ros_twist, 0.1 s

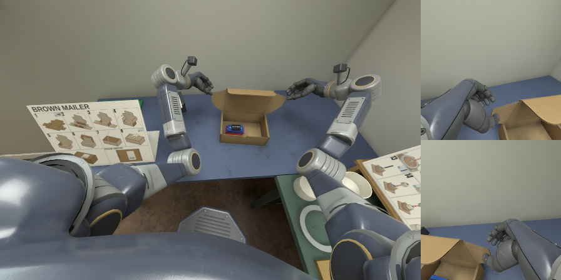R 684 -238 998, -2 70 -71, 100 2 0, 25, tips 15 27 125, 21 67 125, 4 67 126, -12 67 121, -27 69 109. L 643 125 999, 14 -69 -71, -98 -20 -1, 26, tips 15 -26 124, 21 -67 126, 4 -67 125, -12 -67 121, -28 -69 109. Base. Head 12 57. Camera 103 13 1426, 53 11 -84, 20 -98 0

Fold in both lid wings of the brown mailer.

right_twist: {linear: {x: 0.003, y: 0.079, z: -0.073}, angular: {x: 0.00, y: 0.00, z: 0.00}}
right_gripper: {position: 0.020}
right_thumb: {thumb_x: -0.002, thumb_y: 0.023, thumb_z: -0.005}
right_index: {index_x: 0.000, index_y: 0.000, index_z: 0.000}
right_middle: {middle_x: 0.000, middle_y: 0.000, middle_z: 0.000}
right_ring: {ring_x: 0.000, ring_y: 0.000, ring_z: 0.000}
right_little: {little_x: 0.000, little_y: -0.013, little_z: 0.000}
left_twist: {linear: {x: 0.016, y: -0.074, z: -0.075}, angular: {x: 0.00, y: 0.00, z: 0.00}}
left_gripper: {position: 0.020}
left_thumb: {thumb_x: 0.000, thumb_y: 0.000, thumb_z: 0.000}
left_index: {index_x: 0.000, index_y: 0.000, index_z: 0.000}
left_middle: {middle_x: 0.000, middle_y: 0.000, middle_z: 0.000}
left_ring: {ring_x: 0.000, ring_y: 0.014, ring_z: 0.000}
left_little: {little_x: 0.000, little_y: 0.014, little_z: 0.000}
cmd_vel: {linear: {x: 0.000, y: 0.000}, angular: {z: 0.00}}
head: {pan: 0.00, tilt: 0.00}
